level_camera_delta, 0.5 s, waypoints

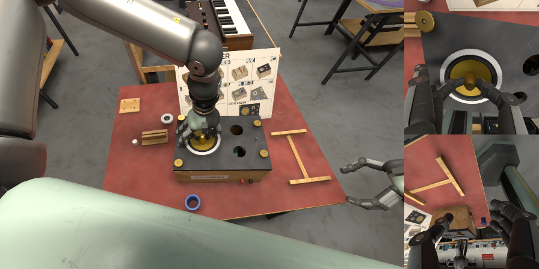R 429 508 146, -57 82 7, -12 1 -99, 70, tips 0 -45 145, 23 44 147, 0 43 147, -23 43 147. L 3 505 307, -1 100 0, 100 1 5, 16, tips 0 15 143, 23 -87 141, 0 -18 146, -23 -78 145. Base. Camera 1472, 0 85 53, 100 0 0

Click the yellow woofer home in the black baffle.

R500501500500500500501t500500500i500500500m500500500r500501500 L501481500500500500485t500464476i500498499m500555454r500500500 B500500500
